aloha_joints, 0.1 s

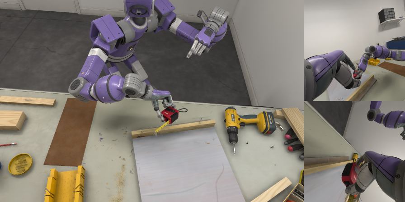R joints 95 59 -37 104 91 -67 -79, 599 -225 184, 75 0 -66, -10 99 -12, 48, tips 15 4 124, 15 89 125, 6 45 63, -10 43 55. L joints 105 19 -20 101 88 -86 14, 494 -15 337, -9 -57 -82, -48 75 -46, 21, tips 15 -22 124, 15 -72 125, 6 -43 74, -10 -40 67. Torso joints 299. Camera 923 -647 951, -44 42 -79, 66 75 4
[1.832, 0.327, -0.357, 1.771, 1.529, -1.506, 0.236, 0.22, 0.015, -0.022, 0.124, 0.015, -0.072, 0.125, 0.006, -0.043, 0.074, -0.010, -0.040, 0.067, 1.657, 1.026, -0.640, 1.821, 1.588, -1.177, -1.371, 0.50, 0.015, 0.004, 0.124, 0.015, 0.089, 0.125, 0.006, 0.045, 0.063, -0.010, 0.043, 0.055, 0.299]

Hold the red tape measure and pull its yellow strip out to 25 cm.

[1.869, 0.299, -0.392, 1.752, 1.529, -1.523, 0.157, 0.22, 0.015, -0.022, 0.124, 0.015, -0.073, 0.125, 0.006, -0.043, 0.075, -0.010, -0.040, 0.067, 1.641, 1.055, -0.621, 1.848, 1.713, -1.228, -1.535, 0.34, 0.017, 0.046, 0.117, 0.019, 0.049, 0.117, 0.006, 0.045, 0.063, -0.010, 0.043, 0.055, 0.299]
